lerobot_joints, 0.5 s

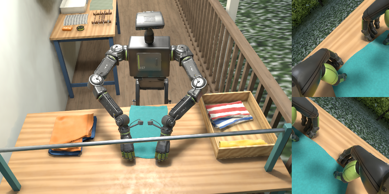R joints 87 21 -113 68 68 -35 56, 639 -81 816, -2 11 -99, 98 19 0, 31, tips 16 23 125, 21 69 125, 4 69 126, -12 68 122, -28 70 109. L joints 83 21 -106 67 65 -39 54, 639 74 816, -3 -11 -99, -98 19 0, 28, tips 16 -26 124, 21 -68 125, 4 -70 126, -13 -68 122, -28 -70 109. Torso joints 393. Base. Camera 1587 90 2119, -75 -6 -66, -6 100 -3
{"right_j1.pos": 86.5, "right_j2.pos": 21.0, "right_j3.pos": -113.1, "right_j4.pos": 67.7, "right_j5.pos": 68.5, "right_j6.pos": -35.4, "right_j7.pos": 55.6, "right_grip.pos": 32, "right_thumb_x.pos": 15.7, "right_thumb_y.pos": 23.0, "right_thumb_z.pos": 124.8, "right_index_x.pos": 21.2, "right_index_y.pos": 68.7, "right_index_z.pos": 125.3, "right_middle_x.pos": 4.2, "right_middle_y.pos": 68.7, "right_middle_z.pos": 125.8, "right_ring_x.pos": -12.3, "right_ring_y.pos": 68.0, "right_ring_z.pos": 121.9, "right_little_x.pos": -28.0, "right_little_y.pos": 69.7, "right_little_z.pos": 109.5, "left_j1.pos": 83.0, "left_j2.pos": 21.2, "left_j3.pos": -106.4, "left_j4.pos": 67.1, "left_j5.pos": 65.1, "left_j6.pos": -39.0, "left_j7.pos": 53.7, "left_grip.pos": 29, "left_thumb_x.pos": 15.8, "left_thumb_y.pos": -25.8, "left_thumb_z.pos": 124.3, "left_index_x.pos": 21.3, "left_index_y.pos": -67.7, "left_index_z.pos": 125.3, "left_middle_x.pos": 3.7, "left_middle_y.pos": -69.8, "left_middle_z.pos": 125.6, "left_ring_x.pos": -12.5, "left_ring_y.pos": -68.1, "left_ring_z.pos": 121.8, "left_little_x.pos": -28.0, "left_little_y.pos": -70.2, "left_little_z.pos": 109.1, "t1.pos": 393.2, "forward.pos": 0.0, "left.pos": 0.0, "turn_left.pos": 0.0}

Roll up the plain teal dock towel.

{"right_j1.pos": 86.5, "right_j2.pos": 21.7, "right_j3.pos": -113.6, "right_j4.pos": 70.0, "right_j5.pos": 64.9, "right_j6.pos": -36.1, "right_j7.pos": 59.5, "right_grip.pos": 24, "right_thumb_x.pos": 14.8, "right_thumb_y.pos": 23.3, "right_thumb_z.pos": 124.0, "right_index_x.pos": 21.2, "right_index_y.pos": 59.7, "right_index_z.pos": 125.3, "right_middle_x.pos": 4.2, "right_middle_y.pos": 59.5, "right_middle_z.pos": 125.0, "right_ring_x.pos": -12.4, "right_ring_y.pos": 56.7, "right_ring_z.pos": 121.9, "right_little_x.pos": -27.1, "right_little_y.pos": 59.1, "right_little_z.pos": 109.5, "left_j1.pos": 82.9, "left_j2.pos": 22.1, "left_j3.pos": -106.6, "left_j4.pos": 69.0, "left_j5.pos": 63.7, "left_j6.pos": -39.4, "left_j7.pos": 55.4, "left_grip.pos": 14, "left_thumb_x.pos": 15.4, "left_thumb_y.pos": -32.0, "left_thumb_z.pos": 124.3, "left_index_x.pos": 21.3, "left_index_y.pos": -58.5, "left_index_z.pos": 125.4, "left_middle_x.pos": 3.7, "left_middle_y.pos": -59.7, "left_middle_z.pos": 125.3, "left_ring_x.pos": -12.5, "left_ring_y.pos": -57.3, "left_ring_z.pos": 121.9, "left_little_x.pos": -27.1, "left_little_y.pos": -60.9, "left_little_z.pos": 109.2, "t1.pos": 393.0, "forward.pos": 0.1, "left.pos": 0.0, "turn_left.pos": 0.0}
